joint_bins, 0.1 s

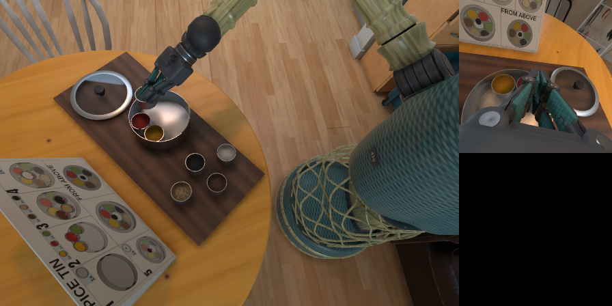R joints 118 48 59 105 76 26 36, 888 -139 907, 67 47 -57, 57 -82 0, 2. Torso joints 430. Base. Camera 716 297 1551, -9 -38 -92, -99 -1 10

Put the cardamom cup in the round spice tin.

126 128 128 129 122 127 132 0 128 128 128 128
